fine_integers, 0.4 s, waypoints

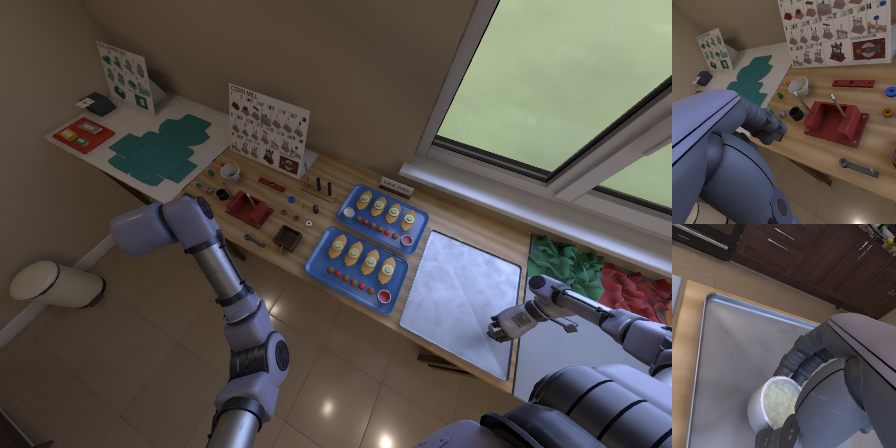R 24 -571 43, 0 0 -100, -12 99 0, 44, tips 15 15 124, 23 74 125, 5 74 125, -12 41 59, -27 38 54. L 608 166 390, 0 0 -100, -100 0 0, 96, tips 15 12 123, 26 -105 124, 5 -106 125, -16 -106 122, -40 -102 103. Base. Camera 219 -28 913, 44 -20 -88, -42 -91 0
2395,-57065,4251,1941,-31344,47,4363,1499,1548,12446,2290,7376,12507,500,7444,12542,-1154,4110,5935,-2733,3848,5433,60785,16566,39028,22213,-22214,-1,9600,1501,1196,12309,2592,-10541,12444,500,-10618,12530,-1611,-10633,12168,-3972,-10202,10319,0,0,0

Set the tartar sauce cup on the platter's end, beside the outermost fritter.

7581,-52020,7778,1946,-31349,2,2905,1520,2176,12358,2290,7094,12460,500,7038,12441,-1139,4114,5924,-2709,3856,5424,60796,16554,39033,22215,-22215,1,9600,1500,1195,12309,2592,-10541,12444,500,-10617,12531,-1611,-10633,12168,-3972,-10201,10319,-1,-3,0
